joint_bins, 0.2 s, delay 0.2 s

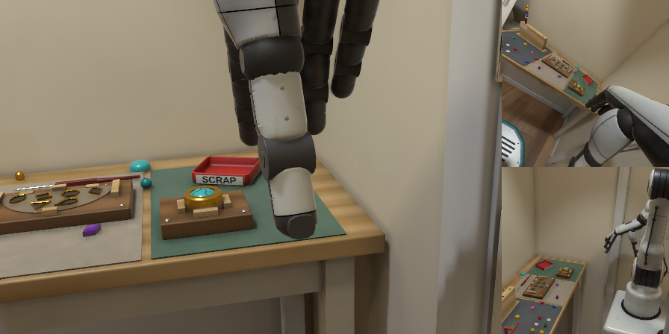R joints 87 -14 133 20 77 -128, 210 -307 174, 0 0 -100, 100 0 0, 136, tips 21 -15 175, 30 148 177, 6 149 178, -18 150 173, -40 147 146. Torso joints 461. Camera -144 -270 289, 94 -5 -33, -8 -100 -6

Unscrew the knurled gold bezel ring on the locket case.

128 128 128 128 128 128 237 128 128 128 124 128 128 128 93 119 128 98 125 129 114 132 128
